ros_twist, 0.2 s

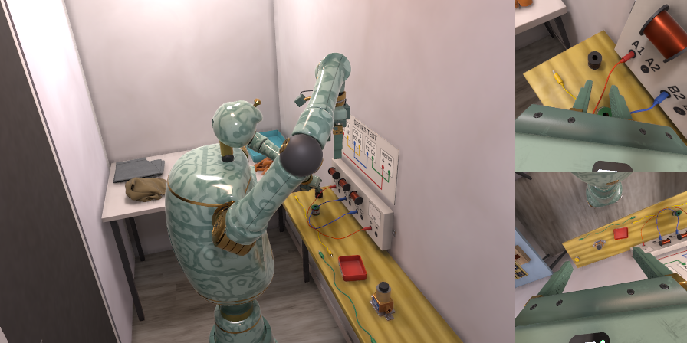R 333 -101 587, 0 0 -100, 0 100 0, 110. L 394 491 103, 39 52 -76, 78 -62 -2, 32. Base. Camera 80 -1139 1072, 3 89 -46, 99 -8 -8

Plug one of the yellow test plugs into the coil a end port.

right_twist: {linear: {x: 0.000, y: 0.000, z: 0.000}, angular: {x: 0.00, y: 0.00, z: 0.00}}
right_gripper: {position: 0.110}
left_twist: {linear: {x: -0.090, y: 0.106, z: -0.032}, angular: {x: 0.03, y: -0.01, z: 0.69}}
left_gripper: {position: 0.032}
cmd_vel: {linear: {x: 0.000, y: 0.000}, angular: {z: 0.00}}
